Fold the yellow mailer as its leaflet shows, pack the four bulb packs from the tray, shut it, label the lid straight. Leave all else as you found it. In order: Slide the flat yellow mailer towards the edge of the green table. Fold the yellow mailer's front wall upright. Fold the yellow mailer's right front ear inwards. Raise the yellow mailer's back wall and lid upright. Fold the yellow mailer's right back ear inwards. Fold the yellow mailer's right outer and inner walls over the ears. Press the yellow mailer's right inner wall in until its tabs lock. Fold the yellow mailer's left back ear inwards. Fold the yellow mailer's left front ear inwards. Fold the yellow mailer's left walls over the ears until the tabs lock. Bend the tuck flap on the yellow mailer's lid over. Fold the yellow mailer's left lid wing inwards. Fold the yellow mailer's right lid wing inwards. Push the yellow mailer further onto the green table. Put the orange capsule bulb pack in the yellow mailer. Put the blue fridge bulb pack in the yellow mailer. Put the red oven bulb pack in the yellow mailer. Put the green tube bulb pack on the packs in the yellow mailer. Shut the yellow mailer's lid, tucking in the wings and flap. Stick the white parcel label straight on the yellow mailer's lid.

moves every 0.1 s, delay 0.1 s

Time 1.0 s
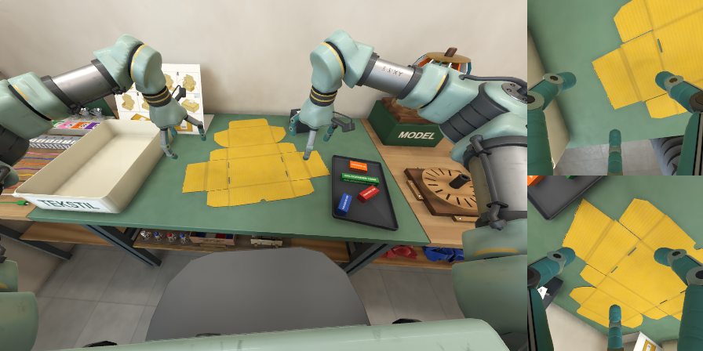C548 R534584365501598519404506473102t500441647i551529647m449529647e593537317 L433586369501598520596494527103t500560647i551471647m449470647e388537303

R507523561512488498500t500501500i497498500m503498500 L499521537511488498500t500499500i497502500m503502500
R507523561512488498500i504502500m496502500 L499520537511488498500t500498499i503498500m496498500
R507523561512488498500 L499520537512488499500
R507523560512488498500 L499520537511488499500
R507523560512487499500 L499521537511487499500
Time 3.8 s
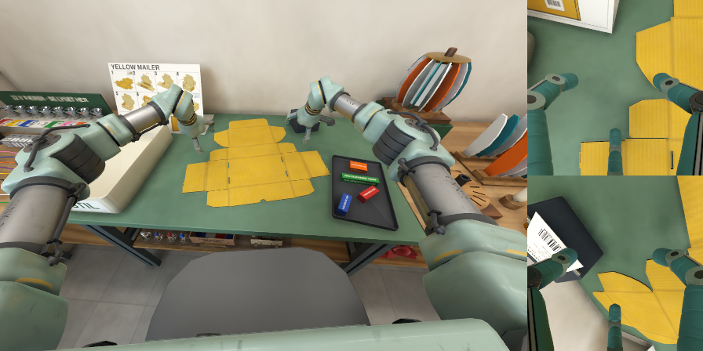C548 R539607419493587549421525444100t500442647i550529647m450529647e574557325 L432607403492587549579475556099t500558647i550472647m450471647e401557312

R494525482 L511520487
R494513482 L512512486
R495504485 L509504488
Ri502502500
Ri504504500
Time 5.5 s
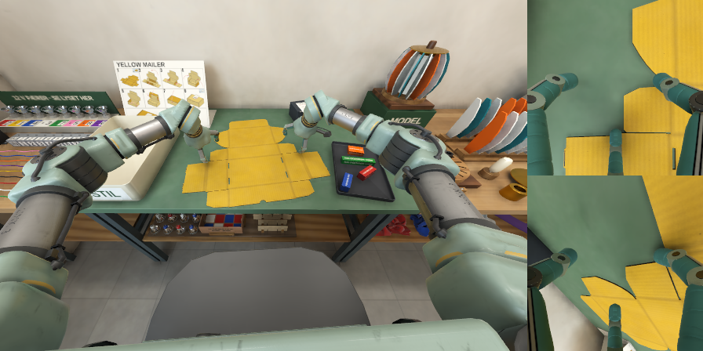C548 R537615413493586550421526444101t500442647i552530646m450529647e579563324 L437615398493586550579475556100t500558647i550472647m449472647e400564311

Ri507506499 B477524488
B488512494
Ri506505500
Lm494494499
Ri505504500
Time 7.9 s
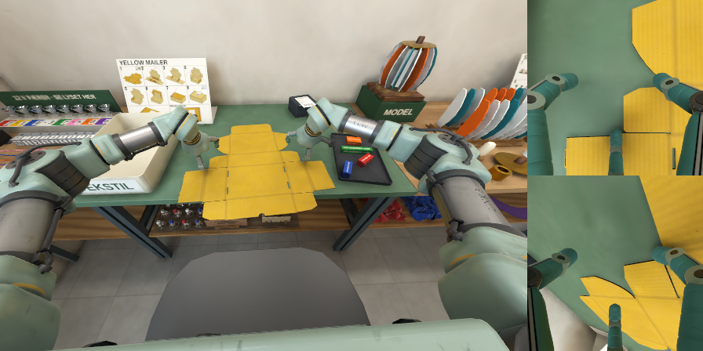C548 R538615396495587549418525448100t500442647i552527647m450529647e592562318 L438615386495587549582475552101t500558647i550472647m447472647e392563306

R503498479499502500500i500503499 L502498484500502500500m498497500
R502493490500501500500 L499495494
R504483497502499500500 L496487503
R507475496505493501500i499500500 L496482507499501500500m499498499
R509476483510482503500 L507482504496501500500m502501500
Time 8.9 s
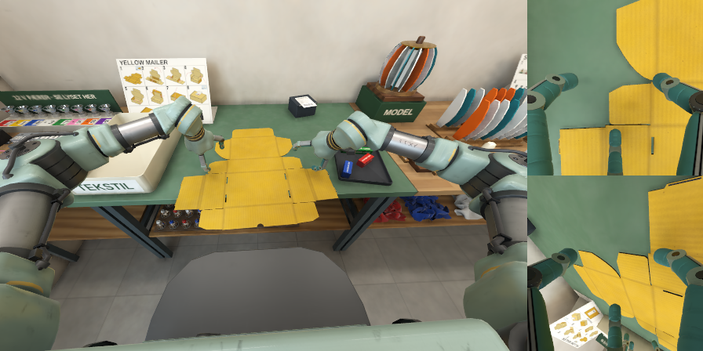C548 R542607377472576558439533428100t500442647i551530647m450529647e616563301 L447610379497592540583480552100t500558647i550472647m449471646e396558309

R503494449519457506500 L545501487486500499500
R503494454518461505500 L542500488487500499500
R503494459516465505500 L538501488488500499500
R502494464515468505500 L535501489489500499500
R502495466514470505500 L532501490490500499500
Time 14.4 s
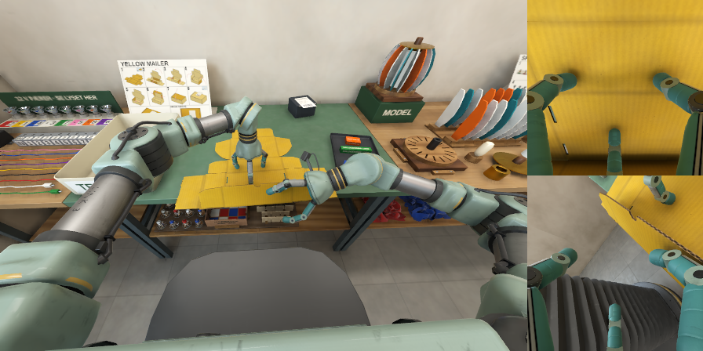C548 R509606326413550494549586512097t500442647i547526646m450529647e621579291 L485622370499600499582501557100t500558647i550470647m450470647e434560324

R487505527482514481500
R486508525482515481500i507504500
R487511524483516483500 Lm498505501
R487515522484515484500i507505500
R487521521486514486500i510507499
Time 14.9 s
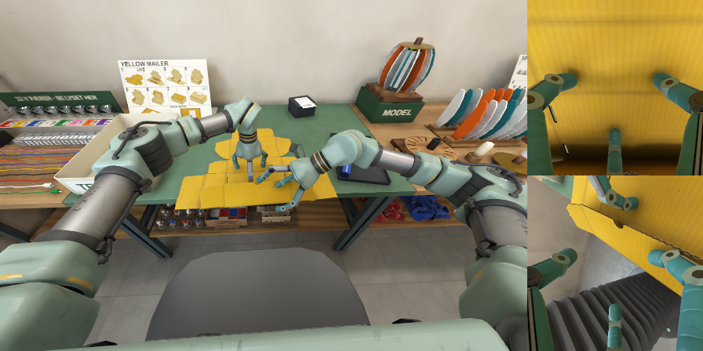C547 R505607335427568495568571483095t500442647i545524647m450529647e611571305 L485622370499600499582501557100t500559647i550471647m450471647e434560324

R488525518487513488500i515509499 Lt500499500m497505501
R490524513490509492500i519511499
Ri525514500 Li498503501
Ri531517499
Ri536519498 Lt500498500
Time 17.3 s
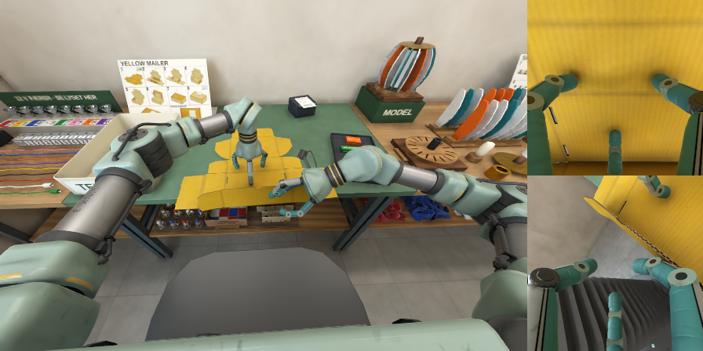C548 R509605324417556494555583509051t500467647i528516647m470517647e621575293 L485622370499600500582501557100t500557647i549470646m448470646e433561323

R522521479522487510500 Li501503501
R532523487521488508500m501500500 Li501503502m499506502
R541521494519490506500 Lt500501500
R549517499514493504500
R552510505509495502500
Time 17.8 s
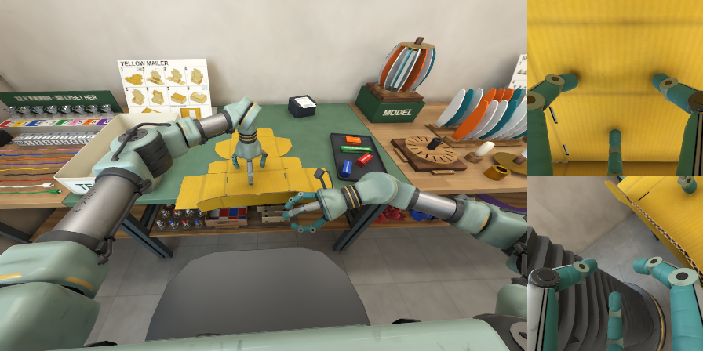C548 R519613315410543493536582545050t500467647i529517647m471517647e628580278 L485622370499600500582501557100t500557647i549471647m449470646e433561323

R550505514 L500517498500500499500t500502500i502503501
R542501518
R527500515 Lm499506501
R513499509501500500500
Lm500506501
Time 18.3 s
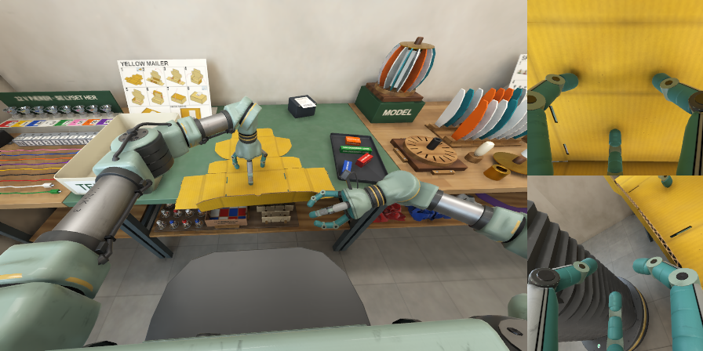C548 R537615319410542493532579553050t500467647i529517647m471517647e633576270 L485622370499600499582501557099t500557647i549471647m449471647e434561323

hold
Lt500502500i503503500m500507501
hold
hold
R499501501 Li503502501
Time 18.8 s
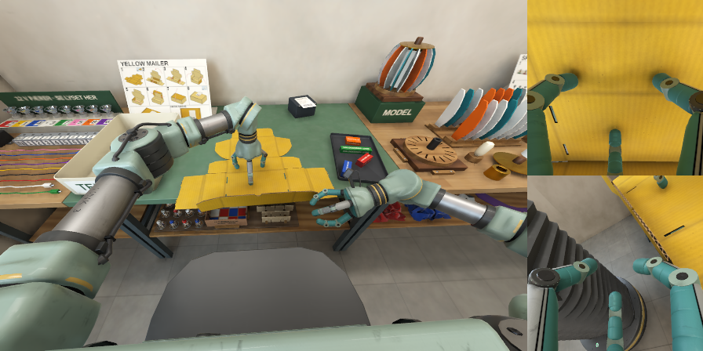C548 R538615320410542493532578553050t500467647i529517647m471517647e633576269 L485622370499600499582501557100t500558646i550471646m449471646e433561323

Lt500502500
hold
Ri500499500
Lt500503501m501507502
R499500501 Li504502502
hold
Li504501501
R500500510499499500500
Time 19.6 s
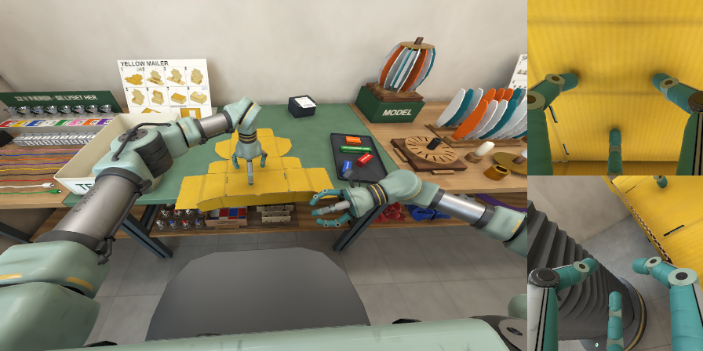C548 R538616320410542493532578553050t500467647i528516646m471517647e633576270 L485622370499600499582501557100t500558647i550472647m449471647e433561323

R501499521i500501501 Lm501507501
R500499533 Lt500503500
R497499541
R490499540i501501500e481508532
R483500536e480507532
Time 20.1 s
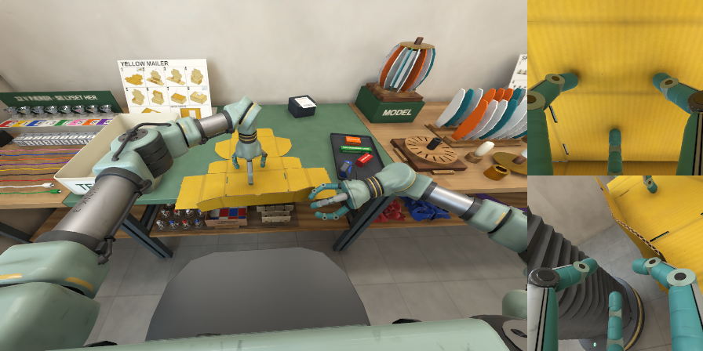C548 R539616328410542492532579553049t500467647i528516647m471517647e630579275 L485622370499600500582501557100t500558647i550471647m449471647e433561323

R475500522e483507525 Li505501501
R469500508 Lt500503499i505501500
R465500498i502501500
R464500495
R464500496497501499500i502500500 Li504501501m501508501
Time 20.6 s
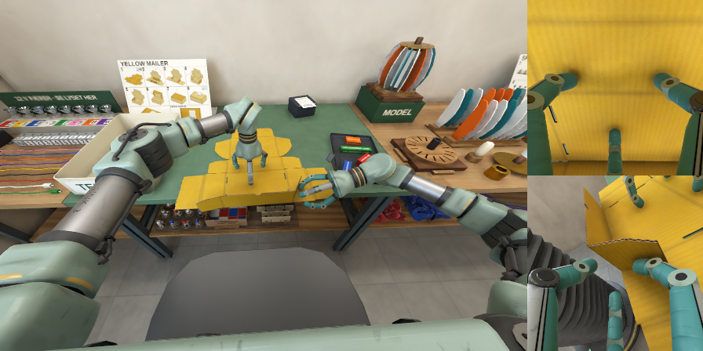C548 R530616336410542492532579553050t500467647i528517647m471517647e624582284 L485622370499600499582501557101t500559646i550471646m450471647e433561323

R466501497493503499500
R468502497483508498500 Lt500501500
R470502495473512498500i501499500 Lm500508501
R474502493465516497500t500500499 Lt500501501
R479502491462518497500i500499500
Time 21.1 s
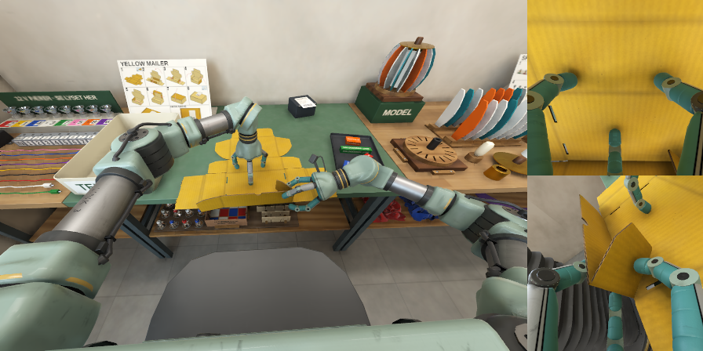C548 R517616334410542492536585539051t500467647i530517647m471517647e619585289 L485622370499600499582501557101t500559646i550471646m450471646e434561323

R486501493470514497500 Lt500500501i504500501
R492501495481509498500i499499500
hold
Ri498500500
hold
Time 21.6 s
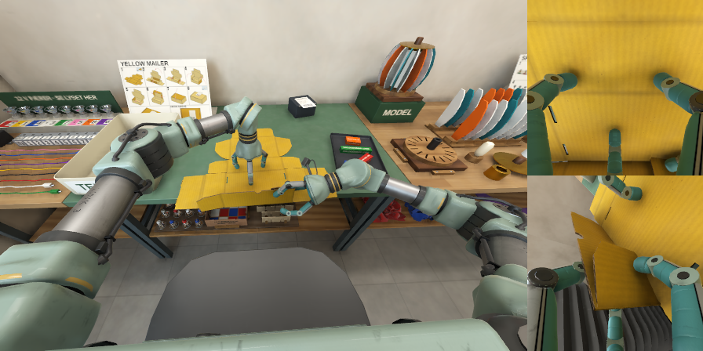C548 R512617332410542492542591501051t500467646i531516647m471517647e618585291 L485622370499600500582501557101t500559647i550471646m450470646e433561323

Ri497500500 Lm500509501
Rt500500501
R502499502504498500500t500492501i504504500m494503500 Lt500499500
R509499505515493501500t500481500i514510499m486508499
R518498508526487502500t500475499i520514499m483509500
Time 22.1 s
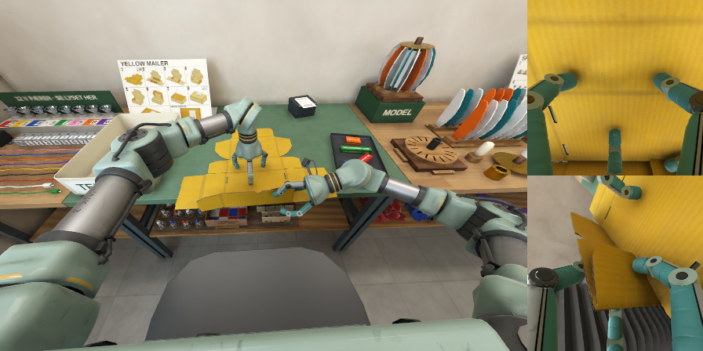C548 R512617332410542492542591501052t500465647i530516647m471517647e618585291 L485622370499600500582501557101t500559647i550471646m450471646e433561323

R527498510534484503500t500478498i519513498
R534495510535483502500t500492499i512508499 L499511499m500509502
R539491509531484499500t500503500i501500500 L497498499500500498500
R537481507528484493500t500507501i496496501 L489485499501499495500
R527467506526484485500i495496501 L471474500504497487500i505501501
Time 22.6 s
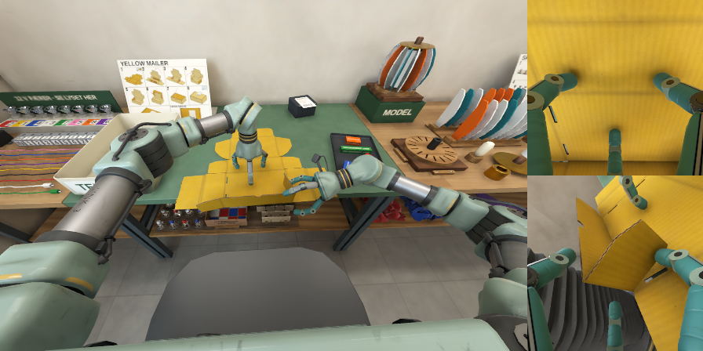C548 R522616335410543492536583543098t500442646i551531646m454526647e621583287 L485622369499600499582501557100t500559646i550471647m450472647e433560323

R513456504526482477500 L451463501506495479500i502500500m501502500
R501451504526481472500 L432460500508494471500i497500500m501494499
R491455507524479470500 L423462500508492467500i496499499m500493499
R482465512522477469500 L422467503508491465500m500494499
R474476517519474469500 L428470507506488465500
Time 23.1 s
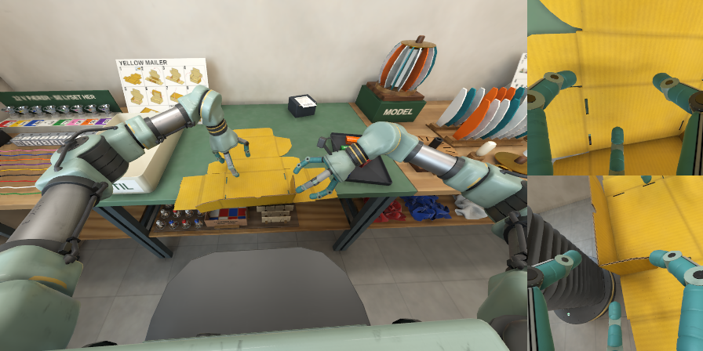C548 R529602336428569491540551576091t500447646i546527647m454526647e621568293 L468610369525597506576476561099t500558647i552471647m450474647e405562314

R466484520517472469500 L439474511504484464500e450532458
R461489521515471469500 L450478515501481463500
R459491521515471469500 L460483518499478463500
R459494520514471470500 L468487519498477464500
R460499518514473472500 L475493519497478467500
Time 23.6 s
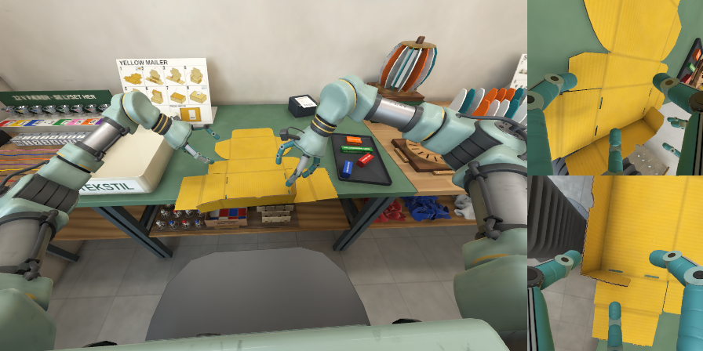C548 R518597344466594490521518596090t500447646i546527647m454526647e599550315 L447600374565574520542444571100t500558647i550471646m450472647e385574298

R463508515512476476500 L482500518497481472500
R467523511509482482500 L490511516498486480500
R472537507506489488500 L498521514499491488500
R477550503503494494500 L504529513
R482554501 L506529510
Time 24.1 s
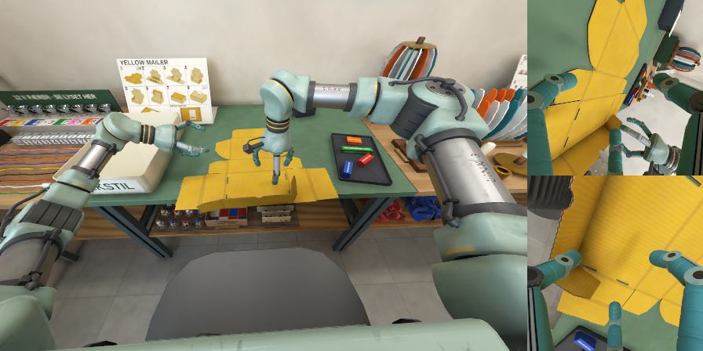C548 R505602350499600499494501600090t500447646i546527647m454526647e572539325 L440601382580549536502439579100t500558647i551471646m450472647e385585292

R486550499 L505520506
R490542499 L503510502500500500500
R494531498
R498522498502500501500
R500511497507500501500
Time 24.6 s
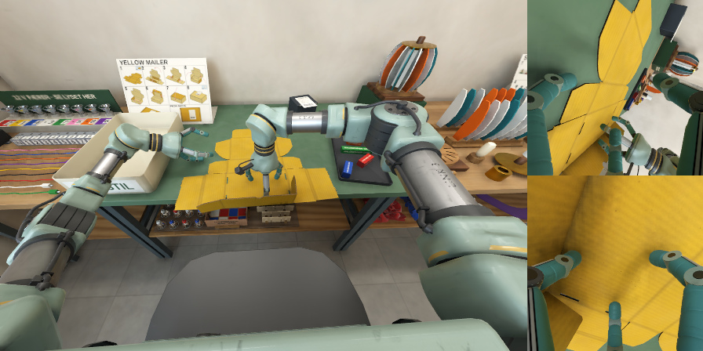C548 R499620351501600500492501600090t500447646i546527647m454526647e564550327 L441609385580547537500439579100t500558647i551471646m450472647e388589293

R502503496512500501500
R502501495515500501500t500498500
R502501495517500502500t500502500i495497500m506497499
R502501495518500502500t500503501i494496500m507496500
R502501495517500502500i496497500m505498500
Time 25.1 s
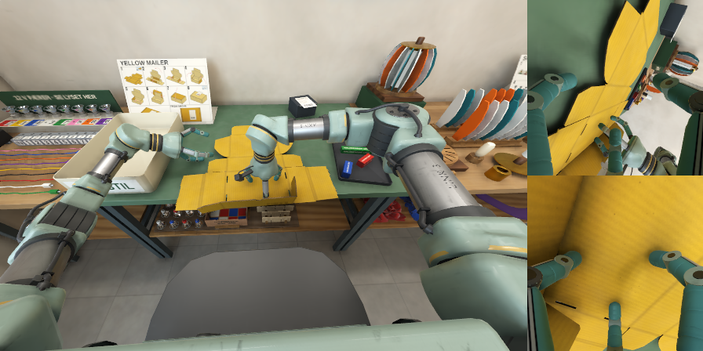C548 R498621351500599513492487599089t500448646i546526646m454526647e566550328 L441609385580547537500439579100t500558647i551471646m450472647e388589294

Rt500502501i499499500m501500500
Rt500501501i501501500
Ri502501500m499500500
Rt500499500i502502500
Ri502501500m499501500
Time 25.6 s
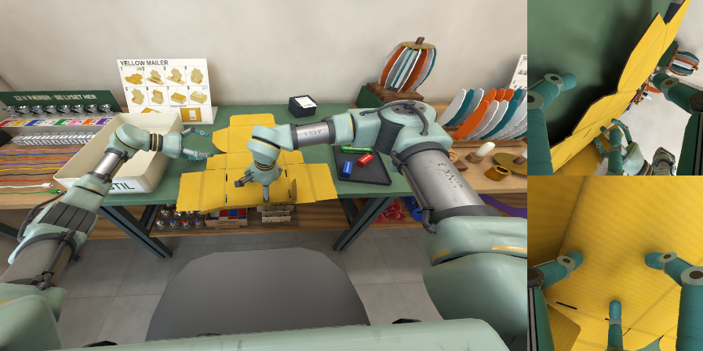C548 R498620350498597525492475596084t500449646i542524646m457525646e568549327 L441609386580547537500439579100t500558647i551471646m450472647e388589294

Rm498501500
Rt500499501
Ri501501500 L502499499
L503499500
hold
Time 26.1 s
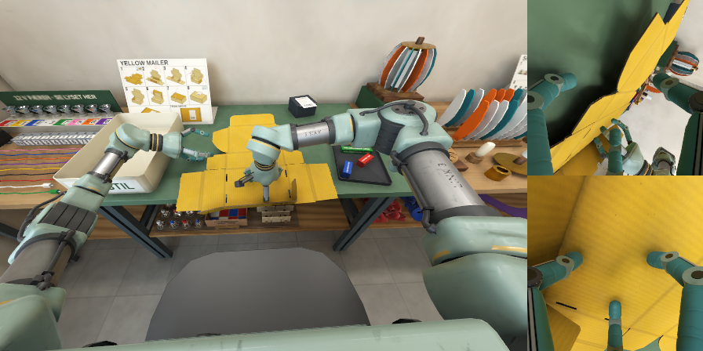C548 R498620350498597525492475596085t500449646i544525646m457525646e568549327 L441609386580547537500439579100t500558647i551471646m450472647e388589294

hold
hold
hold
L514499501
L528499502
L540499503
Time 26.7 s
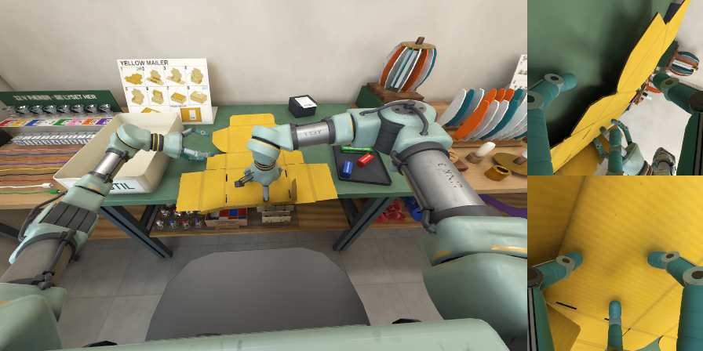C548 R498620350499597525491475596086t500449646i544526646m457525646e568549327 L442609386580547537500439579100t500558647i551471646m450472647e389589294

L544499503
L545499503
L546499503
L546499503
L544498502501501500500
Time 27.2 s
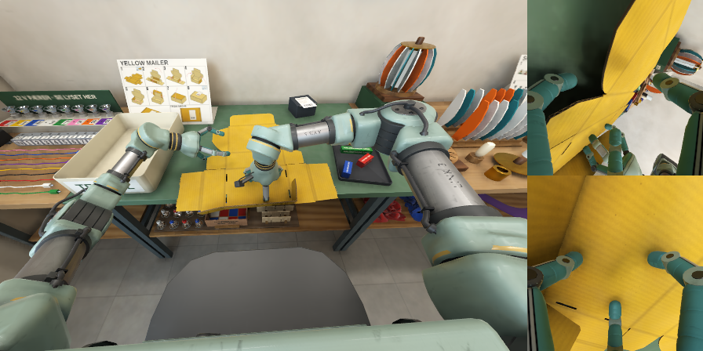C548 R498620350498597525492475596086t500449646i544526646m457525646e568549327 L458609387580547537500439579100t500558647i551471646m450472647e395591298

R502508502497501500500 L535498494507505503500
R501510504492501500500 L527498483514509506500i496499501e504511496
R501513506487501500500 L517496476520511509500i494498501
R501516506485501499500 L509494473523512510500i494498501
R501519506484500499500 L505493472524513511500
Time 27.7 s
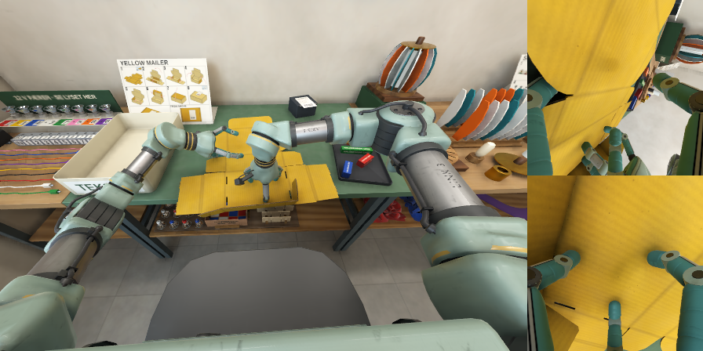C548 R498621350499598517491483598088t500446646i545525646m456524646e567549327 L470608385580547536510430571101t500558647i554472646m450471647e398593299

R501521505485501499500 L504494471525514511500i493498501
R501520503489501499500 L504496471525515511500i491498501
R501518501494501499500 L503498471526515512500
L502501471526515512500i491500501
R503517499 L501503473525515512500i491500501
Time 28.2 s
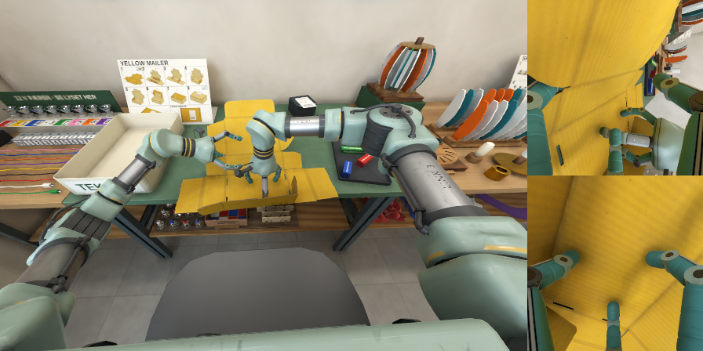C548 R498622352500600500491500600087t500445646i544523645m455523645e563551329 L471606375580547537532414539101t500558647i553470646m450471647e392595294

L501504479518511509500i490500501
hold
hold
Li490500500
hold
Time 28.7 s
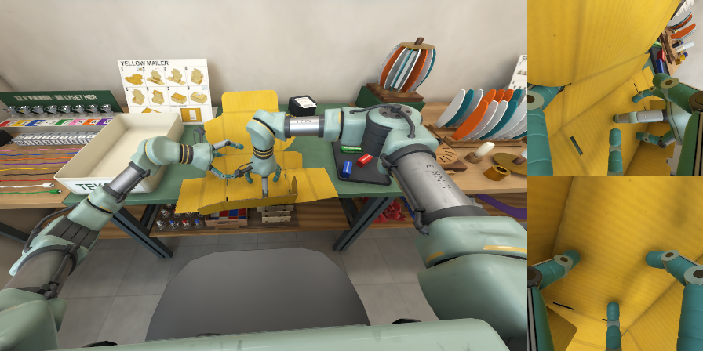C548 R498622352500600500491500600087t500445646i544523645m455523645e563551329 L471606369580547537546412512100t500558647i552470647m450471647e388596290

hold
hold
L501504491504502502500
L500507485509504505500
L500509479513507507500
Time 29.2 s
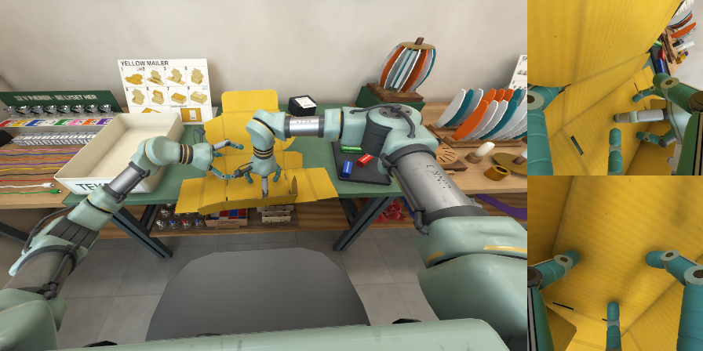C548 R498622352500600500492500600087t500445646i544523645m455523645e563551329 L471606369580547537546412511099t500558647i550471646m450471647e387596289

L499511478515508508500
L499511478516508508500
L498513479516509508500i490496501
L498514481516509508500
L497514483516510509500i490496501
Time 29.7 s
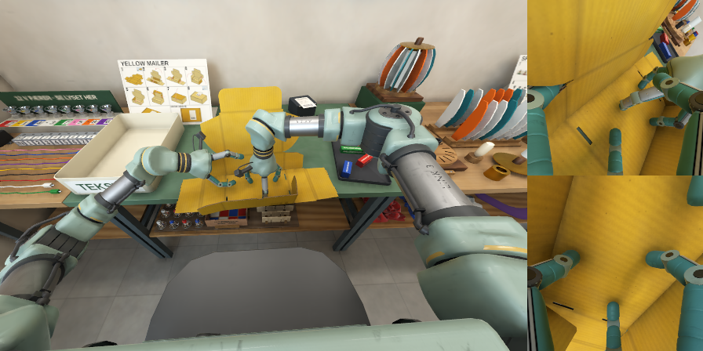C548 R498622352500600500492500600087t500445646i544523645m455523645e563551329 L470609362579547540555418487099t500558647i551473646m450471647e383597284

L497512485516510509500
R503515499 L497511486516510509500i494499500
R503508499 L498509489512507506500i495500500
R503498499 Lm497496500
R503489499 L499505496502502502500m495492499
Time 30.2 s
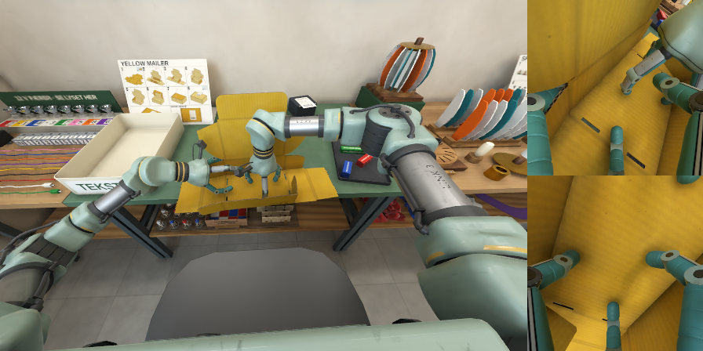C548 R498622352500600500492500600087t500445646i544523645m455523645e563551329 L469612356579547540561430462095t500558647i547468647m454477647e379597280

R503481500 Li496502500m493490499
R502480499i501503501m499502501 Li497502500m491489499
Li497503500m490487499
Ri501500500 Li498503500m489486499
Li498504500m488485498
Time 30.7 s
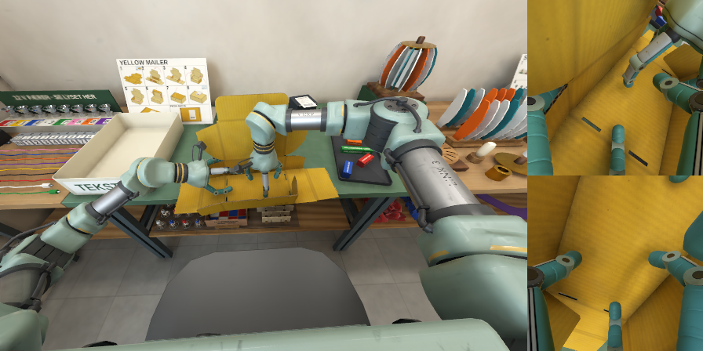C548 R499618351501600498492502600089t500447647i545527647m454526647e563547328 L469612355579547539561431461094t500558647i547468647m454479647e379596278

Rt500499500 Li498504500m488484498
Li499505500m487482497
Li499505500m486481497
Li500506500m485480496
R501498498 Li499506500m485479496
Li499505500m484478496
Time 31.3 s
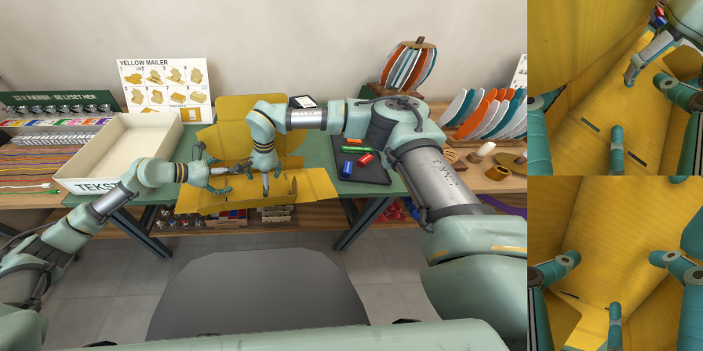C548 R499617351501600498492502600090t500447647i546526646m454527647e563547328 L469612355579547539560431461095t500558647i549469646m454477647e379596278

Lm483478496
Lm482478496
R501499499 Lm481477495
Lm480476495
Li498503501
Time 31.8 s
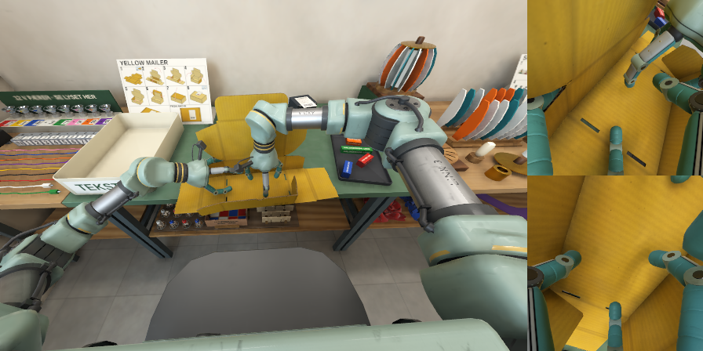C548 R499617351501600498492502600090t500447647i546526646m454527647e564546328 L469612355579547539560431461096t500558647i551472646m454475647e379596278

R505489500t500508500i493496500m506496500 Lm479475494
R513468501500501501500t500512500i489494500m510494500e513485497 Lm478475494
R526453502500504504500t500512500i489494500m510494500 Li497503500m478474493
R541452503499510511500t500512500i490494500m510494500 Lm477474493
R556463503498517517500t500512500i490494500m511494500 Lm477473492
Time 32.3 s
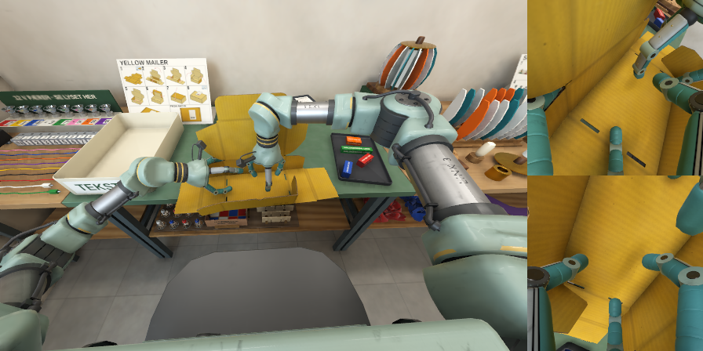C548 R501612351500600498492502600074t500455647i539522646m461523647e567543327 L469612355579546539560431461097t500558647i551472647m453474647e379596278

R567476503497524524500t500512500i490494500m511494500 Li496502500m476473492
R572485503497527527500t500511500i490494500m511494500 Lm475472492
R574490503497530529500t500506498i493496498m508496497
R569494505497530530500t500502500i498499500m502499500 Lm475472491
R560499509497531530500t500504499i495497498m505497498 Lm475472491
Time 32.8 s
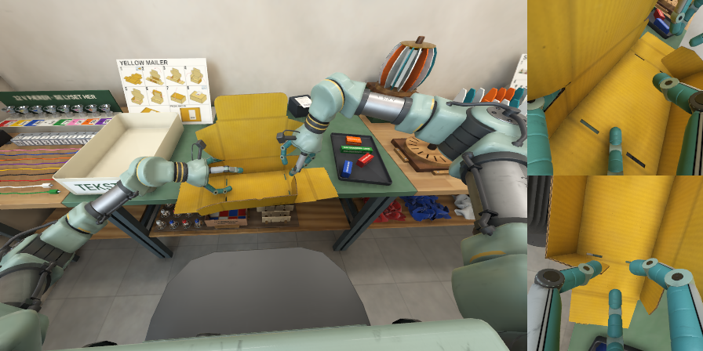C548 R525599353470595500521507598038t500474646i524513646m477514646e601547314 L469611355579546539560431460098t500558647i550471647m452473647e378596278

R548504514498531529500t500512496i486492494m514492494 Lm474472490
R536510519499532529500t500501500i499499500m501499500 Lm474472490
R527514522499532528500t500505499i493496498m507496498 Lm473471490
R522517524500532528500t500494503i507504504m493504504
R519518526500532528500 Lm472471489
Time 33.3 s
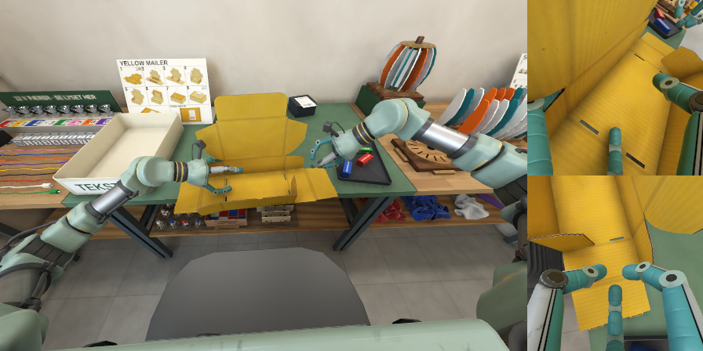C548 R542601359438577517553524581023t500479645i517509644m484510644e622562294 L469611355579547539560431460098t500558647i550471647m452472647e378596279

R518519526500532528500 Li498504500
R514519529500530526500
R506520535500526522500t500499500 Lm471471489
R495520544500520517500
R482521555
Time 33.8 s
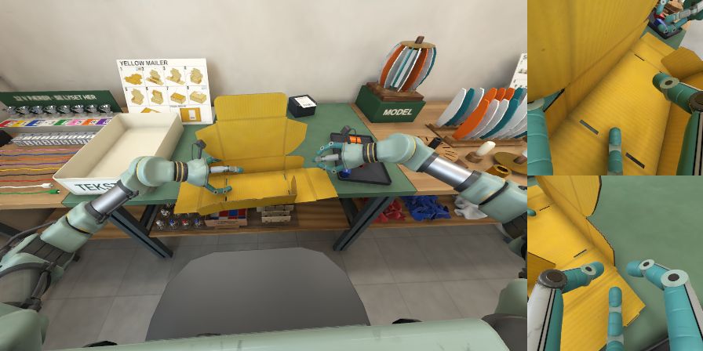C548 R549608370428552545569547555033t500476647i522512647m479512647e627574283 L469611355579547539560431461098t500558647i550471647m452472647e378596279

R477519553500506505500 Lm471471488
R481512537
hold
R496500505501501500500 Lm471470488
hold
